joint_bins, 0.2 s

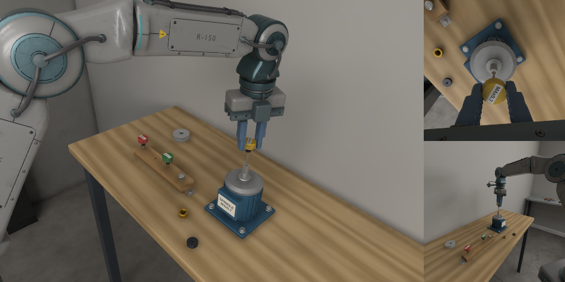R joints 54 25 -17 74 7 81 103, 285 -500 1071, -1 -2 -100, 11 -99 2, 28. Torso joints 429. Base. Camera -243 -315 1437, 82 -16 -55, -15 -99 5

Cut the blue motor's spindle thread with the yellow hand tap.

117 130 110 127 138 130 211 0 128 128 128 128
